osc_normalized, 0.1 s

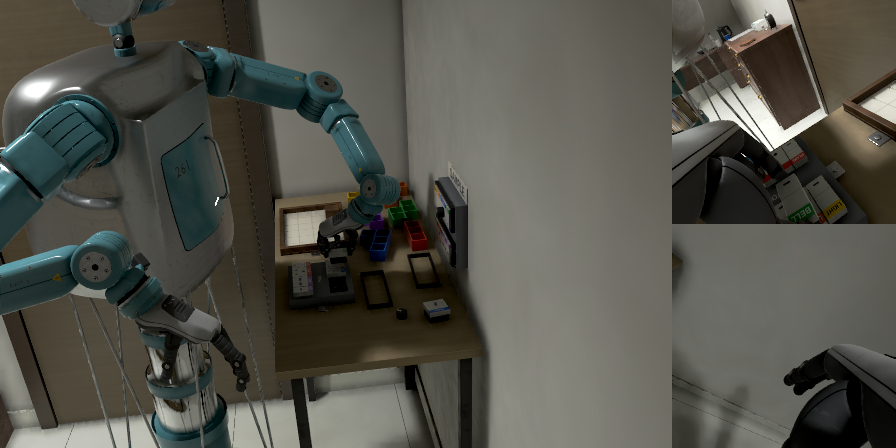R 276 -391 237, 0 0 -100, 100 0 0, 96, tips 15 -12 123, 21 106 124, 4 106 125. L 314 282 78, -8 28 -96, 97 24 -1, 25, tips 16 -19 124, 15 -73 125, 6 -45 62. Base. Camera 683 -1116 841, -23 87 -43, 97 21 -8

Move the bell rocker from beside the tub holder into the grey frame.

[0.000, 0.000, 0.000, 0.000, 0.000, 0.000, -1.00, 0.000, 0.000, 0.000, 0.000, 0.000, 0.000, 0.000, 0.000, 0.000, 0.028, -0.143, 0.000, -0.007, 0.000, 0.009, 0.80, 0.000, 0.000, 0.000, 0.000, 0.000, 0.000, 0.000, 0.000, 0.000, 0.000, 0.000, 0.000]
